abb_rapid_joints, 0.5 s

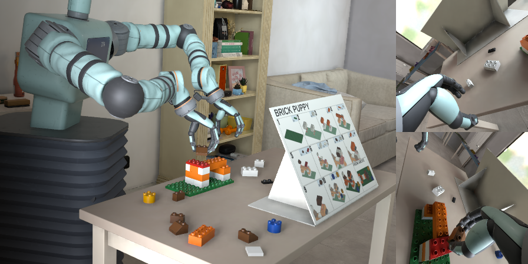R joints 67 48 -67 124 66 -100 109, 457 -80 113, -1 -1 -100, 98 19 -1, 26, tips 13 19 104, 19 56 105, 3 57 105. L joints 84 70 -94 120 56 -65 104, 501 201 101, 0 0 -100, -100 9 0, 46, tips 12 -10 104, 17 -68 105, 3 -68 105. Torso joints 216. Base. Camera 658 -1454 467, -15 96 -22, 99 17 5
T_ROB_R: MoveAbsJ [66.9,48.5,-67.5,123.9,65.6,-99.8,108.5], vmax, fine, tool0;
T_ROB_R: g_MoveTo 25.6;
T_ROB_R: Set_thumb [12.6,18.6,104.2];
T_ROB_R: Set_index [18.6,56.5,105.0];
T_ROB_R: Set_middle [3.0,57.2,105.1];
T_ROB_L: MoveAbsJ [84.4,70.0,-94.3,120.4,56.2,-65.0,104.3], vmax, fine, tool0;
T_ROB_L: g_MoveTo 46.0;
T_ROB_L: Set_thumb [12.3,-9.7,104.0];
T_ROB_L: Set_index [17.3,-68.2,105.1];
T_ROB_L: Set_middle [3.3,-68.4,104.5];
Set_torso [216.2];
Set_base [0.0,0.0,0.0];

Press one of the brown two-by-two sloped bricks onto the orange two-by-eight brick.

T_ROB_R: MoveAbsJ [76.3,24.0,-71.3,98.9,84.1,-133.3,157.5], vmax, fine, tool0;
T_ROB_R: g_MoveTo 11.1;
T_ROB_R: Set_thumb [15.6,46.7,94.0];
T_ROB_R: Set_index [17.1,37.0,97.9];
T_ROB_R: Set_middle [3.3,46.8,101.5];
T_ROB_L: MoveAbsJ [84.4,70.0,-94.3,120.6,56.1,-65.1,104.4], vmax, fine, tool0;
T_ROB_L: g_MoveTo 45.7;
T_ROB_L: Set_thumb [12.2,-9.7,104.0];
T_ROB_L: Set_index [17.3,-68.3,105.1];
T_ROB_L: Set_middle [3.2,-68.6,104.6];
Set_base [0.0,0.1,0.0];
